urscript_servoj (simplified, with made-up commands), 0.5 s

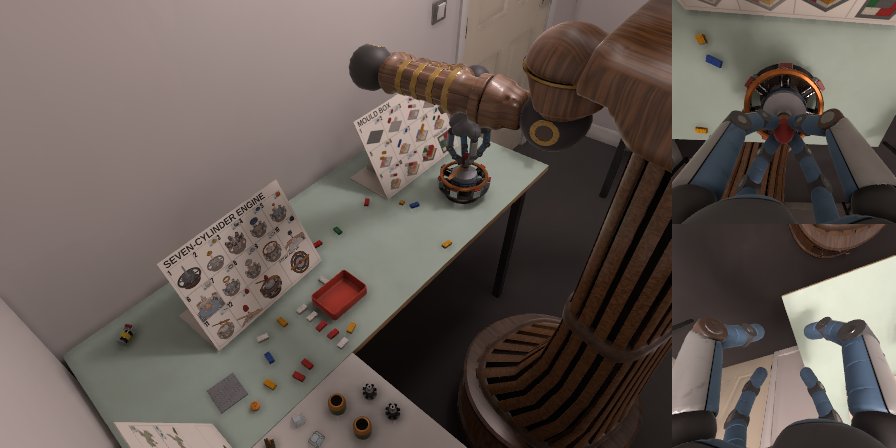R joints 77 66 -105 120 62 -90 6, 529 -360 928, 0 0 -100, 77 64 0, 83, tips 0 -51 178, 52 0 179, 0 51 178, -52 0 179. L joints 22 91 -115 113 80 -66 -116, 536 -8 956, 0 0 -100, 88 -48 0, 22, tips 0 21 178, 21 -1 178, -1 -21 177, -20 0 178. Torso joints 447. Base. Camera -409 981 1965, 64 -32 -70, -52 -85 -9
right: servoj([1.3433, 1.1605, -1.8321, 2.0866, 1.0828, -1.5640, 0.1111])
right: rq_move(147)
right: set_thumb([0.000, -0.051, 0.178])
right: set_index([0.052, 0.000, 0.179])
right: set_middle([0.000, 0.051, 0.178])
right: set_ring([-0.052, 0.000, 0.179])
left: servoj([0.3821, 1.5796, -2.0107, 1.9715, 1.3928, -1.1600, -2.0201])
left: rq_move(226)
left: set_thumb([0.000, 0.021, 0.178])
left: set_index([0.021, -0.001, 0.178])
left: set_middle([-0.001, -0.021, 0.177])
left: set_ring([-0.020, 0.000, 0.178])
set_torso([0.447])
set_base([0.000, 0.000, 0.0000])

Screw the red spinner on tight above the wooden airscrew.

right: servoj([1.3434, 1.1629, -1.8281, 2.0906, 1.0858, -1.5675, 0.1129])
right: set_middle([0.000, 0.050, 0.178])
left: servoj([0.3656, 1.6227, -2.0376, 1.9730, 1.4249, -1.1202, -2.7334])
left: rq_move(246)
left: set_thumb([0.000, 0.007, 0.170])
left: set_index([0.000, 0.001, 0.167])
left: set_middle([0.001, -0.003, 0.167])
left: set_ring([0.000, -0.001, 0.167])
set_torso([0.444])
set_base([0.000, 0.000, 0.0003])
